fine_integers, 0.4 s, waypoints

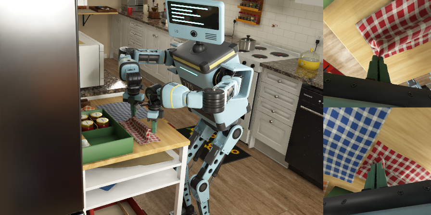R 458 -69 59, -5 0 -100, -66 75 3, 2. L 460 166 63, -5 0 -100, -68 -73 3, 2. Base. Camera 1272 1506 848, -49 -78 -39, -86 51 6
45821,-6920,5891,10905,-28986,-296,164,46022,16591,6301,29048,-11488,-752,178,0,0,0

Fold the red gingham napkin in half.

48834,-6997,8321,10767,-28590,-475,0,49041,16542,8940,28905,-11440,-1394,0,2,-19,-3
